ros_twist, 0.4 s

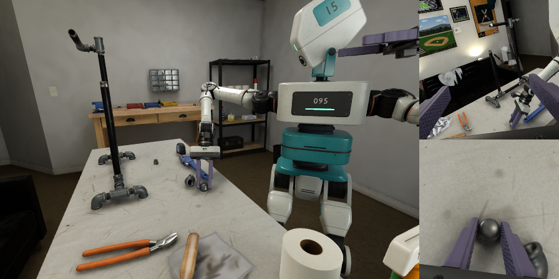R 371 -405 18, 54 19 -82, 34 -94 0, 35. L 267 64 521, 28 -96 -7, -96 -28 -9, 128. Camera 1054 -62 424, -88 -40 -26, -41 91 -2

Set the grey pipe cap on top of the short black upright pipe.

right_twist: {linear: {x: -0.011, y: -0.004, z: 0.052}, angular: {x: 0.00, y: 0.00, z: 0.00}}
right_gripper: {position: 0.047}
left_twist: {linear: {x: 0.000, y: 0.000, z: 0.000}, angular: {x: 0.00, y: 0.00, z: 0.00}}
left_gripper: {position: 0.128}
